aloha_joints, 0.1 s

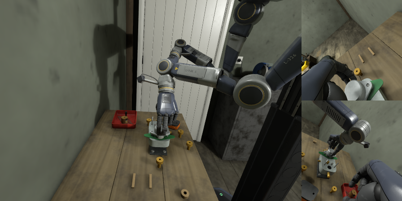R joints 42 12 -3 100 60 -110 -76, 396 -257 227, 16 27 -95, 48 82 31, 10, tips 15 29 125, 15 65 125, 6 43 74, -10 40 66, -21 39 59. L joints -41 35 5 54 -34 -110 120, 458 37 107, 0 0 -100, -3 -100 0, 39, tips 15 -19 124, 24 -73 125, 6 -73 125, -10 -43 56, -22 -42 51. Torso joints 785. Base. Camera 534 518 430, -6 -92 -39, -100 4 6
[-0.717, 0.616, 0.089, 0.946, -0.595, -1.915, 2.092, 0.40, 0.015, -0.019, 0.124, 0.024, -0.073, 0.125, 0.006, -0.073, 0.125, -0.010, -0.043, 0.056, -0.022, -0.042, 0.051, 0.741, 0.212, -0.048, 1.749, 1.045, -1.918, -1.333, 0.11, 0.015, 0.029, 0.125, 0.015, 0.065, 0.125, 0.006, 0.043, 0.074, -0.010, 0.040, 0.066, -0.021, 0.039, 0.059, 0.785, 0.000, 0.000, 0.000]

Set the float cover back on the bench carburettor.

[-0.717, 0.615, 0.090, 0.929, -0.593, -1.899, 2.101, 0.25, 0.017, -0.040, 0.119, 0.023, -0.063, 0.123, 0.006, -0.064, 0.123, -0.010, -0.043, 0.056, -0.021, -0.041, 0.052, 0.741, 0.212, -0.048, 1.749, 1.045, -1.918, -1.333, 0.11, 0.015, 0.028, 0.125, 0.015, 0.065, 0.125, 0.006, 0.044, 0.074, -0.010, 0.040, 0.066, -0.021, 0.038, 0.059, 0.785, 0.000, 0.000, 0.000]
